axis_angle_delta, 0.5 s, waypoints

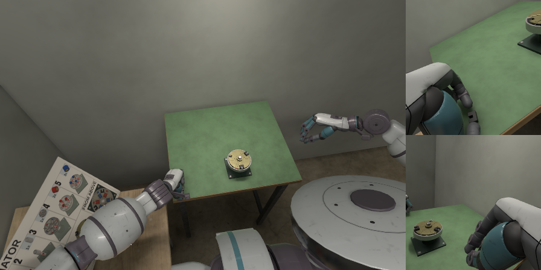R 564 -222 185, -8 50 -86, 75 60 28, 0, tips 20 51 152, 30 65 155, 5 64 154. L 486 320 12, -4 -19 -98, -99 14 1, 16, tips 24 -33 133, 25 -84 135, 8 -54 93. Base. Camera 45 285 1029, 58 -8 -81, -13 -99 0

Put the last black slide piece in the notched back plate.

right position: 0.0 0.0 0.0; thumb: 0.1 0.2 0.0; index: 0.0 -0.2 0.0; middle: 0.1 -0.1 -0.1
left position: 0.0 -0.1 0.0; gripper: 0.7; thumb: 0.0 -0.5 0.0; index: 0.1 0.8 0.0; middle: 0.0 0.0 0.0
base: 0.0 0.0 0.0
